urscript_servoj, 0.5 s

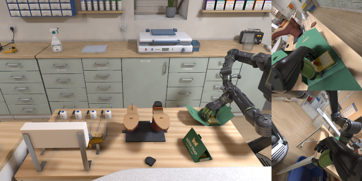R joints 51 79 -71 139 98 -39 -48, 278 -142 47, 14 21 -97, -2 98 21, 28, tips 15 25 124, 21 68 126, 4 68 125, -13 69 122, -27 71 109. L joints 66 18 -83 109 30 -96 84, 459 0 17, 2 4 -100, -100 -1 -2, 55, tips 15 -11 125, 21 -80 125, 4 -81 126, -12 -78 122, -28 -76 109. Torso joints 349. Base. Camera 971 1003 789, -2 -87 -49, -100 2 0
servoj([0.8850, 1.3711, -1.2357, 2.4216, 1.7160, -0.6784, -0.8371]) # right
rq_move(180) # right
set_thumb([0.015, 0.025, 0.124]) # right
set_index([0.021, 0.068, 0.126]) # right
set_middle([0.004, 0.068, 0.125]) # right
set_ring([-0.013, 0.069, 0.122]) # right
set_little([-0.027, 0.071, 0.109]) # right
servoj([1.1602, 0.3161, -1.4514, 1.9028, 0.5294, -1.6760, 1.4607]) # left
rq_move(109) # left
set_thumb([0.015, -0.011, 0.125]) # left
set_index([0.021, -0.080, 0.125]) # left
set_middle([0.004, -0.081, 0.126]) # left
set_ring([-0.012, -0.078, 0.122]) # left
set_little([-0.028, -0.076, 0.109]) # left
set_torso([0.349])
set_base([0.000, 0.000, 0.0000])

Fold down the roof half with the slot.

set_index([0.020, 0.068, 0.125]) # right
set_little([-0.028, 0.070, 0.109]) # right
servoj([1.1602, 0.3175, -1.4509, 1.9055, 0.5298, -1.6772, 1.4611]) # left
rq_move(77) # left
set_thumb([0.015, -0.005, 0.125]) # left
set_index([0.021, -0.087, 0.125]) # left
set_middle([0.004, -0.088, 0.126]) # left
set_ring([-0.012, -0.088, 0.122]) # left
set_little([-0.028, -0.090, 0.109]) # left
